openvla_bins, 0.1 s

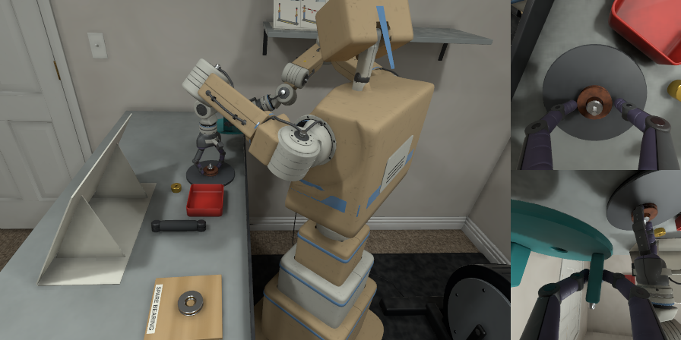R -100 -180 1165, -88 35 32, -10 53 -84, 11, tips 0 -14 145, 0 13 145. L -165 -8 1145, -4 84 54, -78 31 -54, 56, tips 0 36 146, 0 -37 146. Base. Camera 653, 4 -84 -54

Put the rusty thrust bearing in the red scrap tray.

128 128 128 128 128 128 0 128 128 128 128 128 128 128 128 128 128 128 128 100 128 122 127 128 136 127 128 128 128
